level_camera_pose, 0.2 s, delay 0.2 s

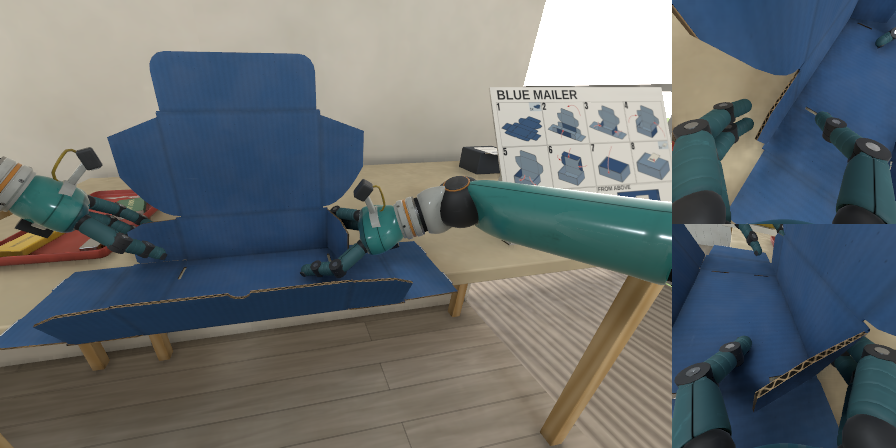R -38 235 392, -91 40 13, 4 -24 97, 76, tips 0 -45 145, 12 50 146, -12 45 147. L -292 211 376, 54 71 46, 64 0 -76, 70, tips 0 44 146, 12 -43 146, -12 -42 146. Base. Head -11 26. Camera 1061, 0 44 90, 100 0 0
R491559348409540513504476597076t500500500i500500500m500500500 L427553344554571546564500424070t500500500i500500500m500500500 B500500500 E500500

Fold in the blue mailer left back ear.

R490563348411542515504473596077t500497501i500497501 L433553330554571546564500424070
